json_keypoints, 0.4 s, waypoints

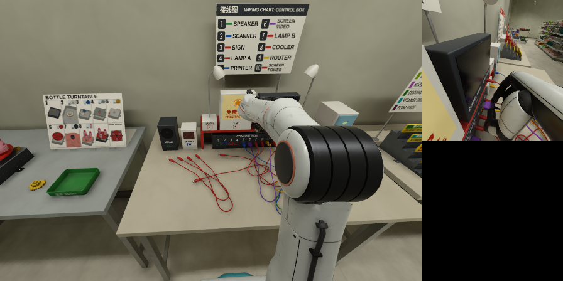R 721 -171 143, 50 -4 -86, -6 -100 1, 6, tips 24 46 154, 25 83 157, 9 64 89, -14 61 80, -31 59 73. Base. Head -3 37. Camera 29 152 622, 80 -4 -60, -5 -100 0
{"arm": {"points": [660.2, -165.7, 246.6, 721.5, -157.7, 142.9, 719.8, -183.4, 143.1], "thumb": [24.4, 46.2, 154.4], "index": [25.4, 82.8, 156.8], "middle": [9.3, 63.9, 89.0], "ring": [-14.4, 61.0, 79.5], "little": [-31.0, 59.2, 72.6]}, "base": [0.0, 0.0, 0.000], "head": [-0.051, 0.644]}

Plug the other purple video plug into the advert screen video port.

{"arm": {"points": [660.1, -166.7, 247.1, 722.0, -161.5, 143.9, 720.8, -181.4, 144.1], "thumb": [25.6, 51.2, 152.4], "index": [26.4, 77.8, 153.8], "middle": [9.3, 63.8, 89.4], "ring": [-14.6, 61.5, 78.8], "little": [-31.0, 59.2, 71.6]}, "base": [0.0, 0.2, 0.000]}
